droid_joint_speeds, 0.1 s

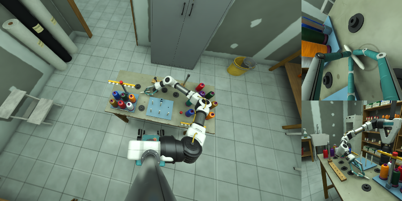R joints 64 34 -86 73 -55 53 -83, 562 72 22, -11 78 -62, 8 -61 -79, 7, tips 0 -8 199, 11 4 199, -10 3 199. Torso joints 339. Base. Camera 73 -5 1038, 36 2 -93, 3 -100 0

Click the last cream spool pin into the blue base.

[0.11, 0.06, 0.01, 0.13, -0.02, 0.03, 0.15, 1.00, 0.000, 0.000, 0.000, 0.000, 0.000, 0.000, 0.000, 0.000, 0.000, 0.000, 0.000, 0.000, 0.00]
